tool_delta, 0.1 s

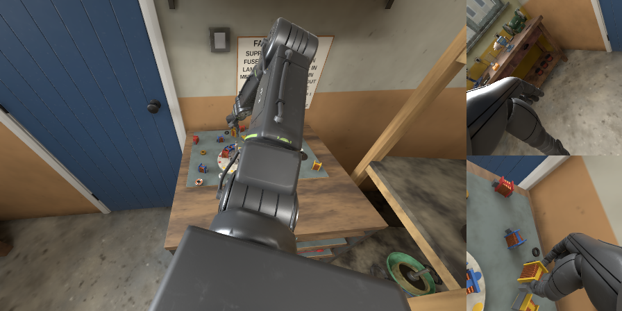R 7 458 678, 20 97 16, -65 0 76, 14, tips 13 21 104, 13 58 105, 6 37 53, -8 35 47, -18 34 43. L -505 340 -221, 0 100 0, 97 0 -26, 81, tips 13 10 103, 18 -89 104, 3 -90 105, -11 -90 102, -24 -88 86. Base. Head -75 43. Camera 1406, 0 68 73, 100 0 0

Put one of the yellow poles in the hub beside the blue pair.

R505484487506500523486t500508499i501492498m500500500r500500501l500500500 L500500500500500500500 B500500500 E500500
